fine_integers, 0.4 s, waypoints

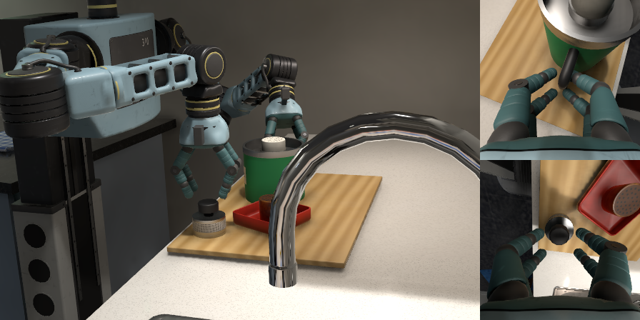R 351 -214 101, 0 0 -100, 99 16 0, 45, tips 18 -30 131, 19 31 131, -19 31 131, -19 -30 131. L 412 111 76, 22 -60 -76, -94 -35 0, 8, tips 18 12 131, 19 -12 131, -19 -12 131, -19 12 131. Camera 790 -1295 473, -32 91 -27, 95 32 -4
35118,-21361,10132,-20292,-23937,-40,4474,1841,-3020,13083,1857,3074,13091,-1857,3072,13106,-1857,-3049,13067,41190,11150,7556,21600,-15052,7902,765,1822,1190,13069,1857,-1195,13109,-1857,-1164,13086,-1857,1203,13075

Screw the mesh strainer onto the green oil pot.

34988,-21294,7584,-20319,-23974,71,2831,1840,-2129,13088,1857,2232,13098,-1857,2230,13114,-1857,-2381,13073,41174,11153,7563,21592,-15045,7907,745,1821,1184,13064,1857,-1214,13098,-1857,-1216,13077,-1857,1127,13088
